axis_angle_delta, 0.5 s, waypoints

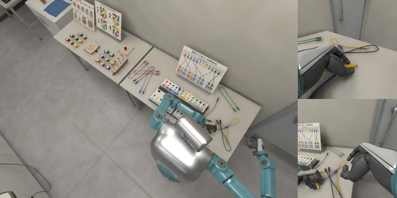R 380 -321 1059, 6 71 -70, 100 -8 0, 9, tips 17 30 106, 18 64 108, 6 44 74. L 348 -117 835, -36 -54 -76, -83 55 0, 9, tips 15 -29 125, 15 -64 126, 6 -44 75. Base. Camera -132 -48 2387, 23 34 -91, 63 -77 -13

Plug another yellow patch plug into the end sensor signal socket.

right position: 0.0 0.0 0.0; gripper: 0.9; thumb: 0.0 0.0 0.0; index: 0.0 0.0 -0.1; middle: -0.1 0.0 0.0
left position: 0.0 0.0 0.0; gripper: 0.0; thumb: 0.0 -1.0 0.0; index: 0.2 0.9 0.0; middle: 0.0 0.0 0.0
